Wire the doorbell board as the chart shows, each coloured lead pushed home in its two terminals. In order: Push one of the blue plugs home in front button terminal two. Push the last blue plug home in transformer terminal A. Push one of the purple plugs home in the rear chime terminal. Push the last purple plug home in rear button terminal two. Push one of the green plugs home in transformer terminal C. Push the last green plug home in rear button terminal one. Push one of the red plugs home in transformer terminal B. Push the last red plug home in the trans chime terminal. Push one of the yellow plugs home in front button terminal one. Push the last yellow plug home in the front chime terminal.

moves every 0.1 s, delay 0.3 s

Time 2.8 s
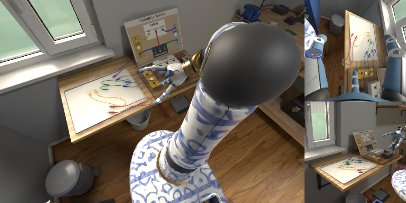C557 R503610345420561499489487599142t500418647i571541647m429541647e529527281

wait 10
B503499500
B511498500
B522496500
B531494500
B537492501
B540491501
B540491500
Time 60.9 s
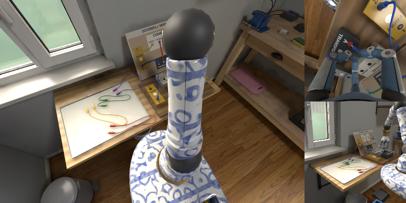C557 R536645377500600501447499584015t500508625i516509633m484509633e518536311

hold
R500503501498501499500
R500507501497502498500
R500511502496503498500
R501514502496503498500
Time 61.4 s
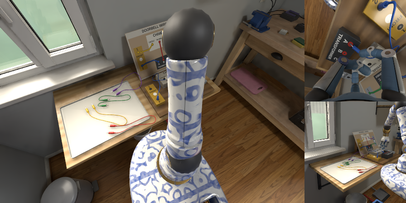C557 R536645377500600501447499585028t500528603i516509633m484509633e518536312

R501514502497502498500
R500512501498501499500
R500508500
R500505500t500500499
Rt500500498
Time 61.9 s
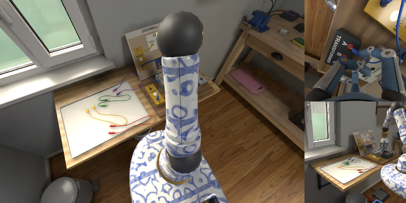C557 R536652378503600494450507587028t500528602i516509633m484509633e515541319

R500501500t500500499
hold
hold
Rt500500501
hold
Rt500500501
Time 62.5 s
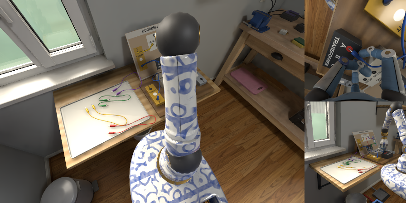C557 R536654378503600494451507587028t500528601i516509633m484509633e515541320

hold
Ri491495502m509495502
Rt500500499
Ri490495500m510495500
Rt500500499i488494496m512494496
Ri487494494m513495494
Ri487496494m513496494
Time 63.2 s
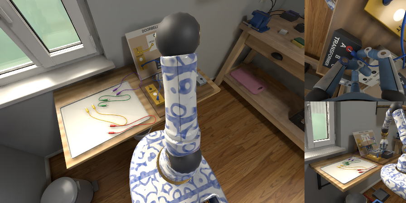C557 R536654378503600494451507587020t500528602i511506636m488506636e515541320

Rt500500501m513498494
Ri487499494
Ri487499493
hold
hold
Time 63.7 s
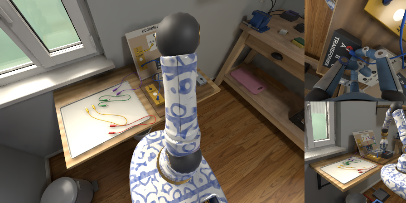C557 R536654378503600494451507587017t500528602i511502637m490502637e515541319

R500498500
R500495499
R500491499502500501500
R501488498506499504500
R502488497513498509500
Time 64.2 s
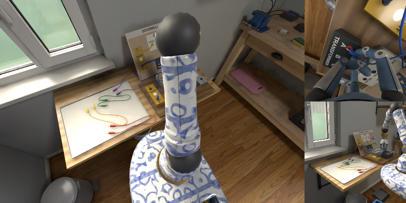C557 R536653378503600494451507587017t500528602i511502637m489502637e515541319

R502490495519496515500
R502492494523495518500
R503493494526495518500
R503494494527496518500
R503494494527496518500
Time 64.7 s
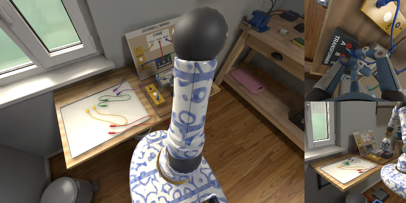C557 R536647377483597520448474582017t500528602i511502637m490502637e526533306

R503494495528496518500
R504495496528497517500
R504498497524498514500
R503500499518499510500
R502502499510499506500
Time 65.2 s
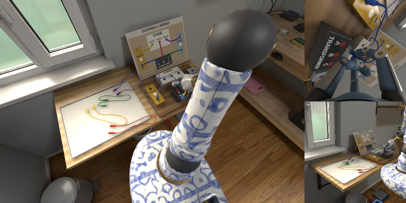C557 R537644375454566559460425552017t500528602i511502637m490502637e539533303

R500503499
R500502500501500501500
hold
hold
hold
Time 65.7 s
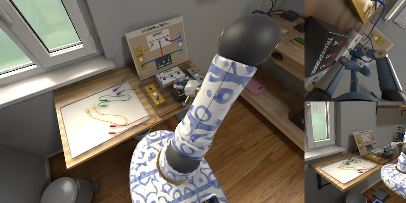C557 R538644374447550569467414538017t500528602i511502637m490502637e547537309

hold
R500504497501500499500
R501509495
R501509497501499499500
R500508500
R499505502500500500500
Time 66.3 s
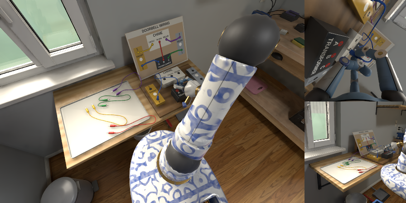C557 R538645374448550569466413537017t500528602i511502637m490502637e548539311

R500503504
R500502504
R500502504
R500502501
R501502499
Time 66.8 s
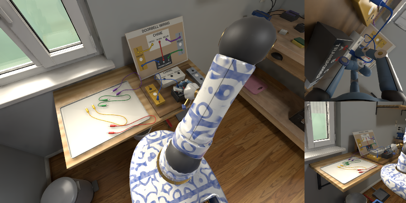C557 R538649374448550569466413537017t500528602i511502637m490502637e549541314

R502501497
R502500496
R502500496
R503501497
R502502498
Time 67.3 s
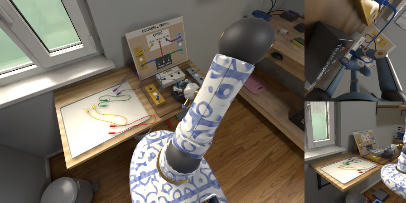C557 R539650374448550569466413537017t500528602i510503637m489502637e550541314

R502503499
R501504499
R500504499
hold
R500502500
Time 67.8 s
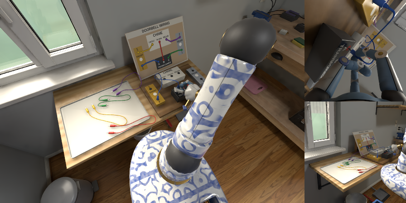C557 R540650373448550569466413536018t500528602i510504638m489503638e551541315

hold
R500501500
hold
hold
Re503500498
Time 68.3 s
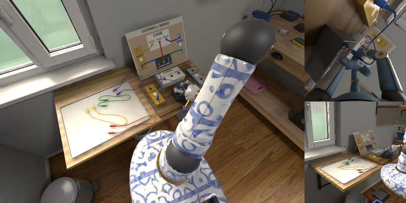C557 R540651373448550569466413536018t500528602i510505638m489504638e551542315

Re513499490
Re522499483
Re526500480
Re526502479
R500502500e527504479
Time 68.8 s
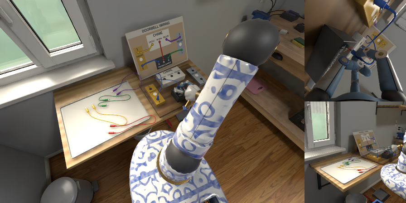C557 R540651373448550569466413536018t500528602i510505638m489504638e553542313

Re527505478
R500501500499499499500e527507476
R500501499e528509475
Re530513474
Re532517472
